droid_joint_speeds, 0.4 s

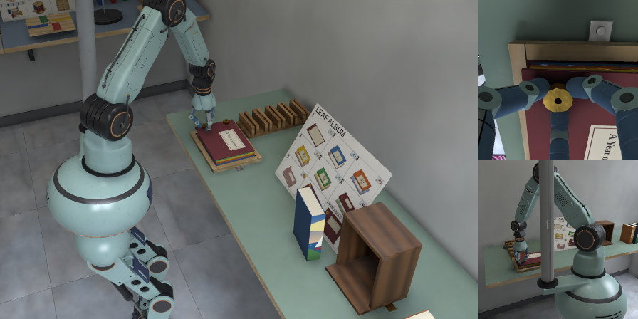R joints -42 35 113 -9 27 68, 322 307 59, 0 0 -100, 95 -32 -1, 20, tips 0 -18 146, 15 8 146, -15 11 146. Torso joints 293. Base. Camera 73 -1390 1198, 18 77 -61, 97 -22 0

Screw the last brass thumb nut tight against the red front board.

[0.00, 0.00, 0.01, -0.02, -0.02, 2.25, 0.96, 0.000, 0.000, 0.000, 0.000, 0.000, 0.000, 0.000, 0.000, 0.000, 0.000, 0.000, 0.000, 0.000]
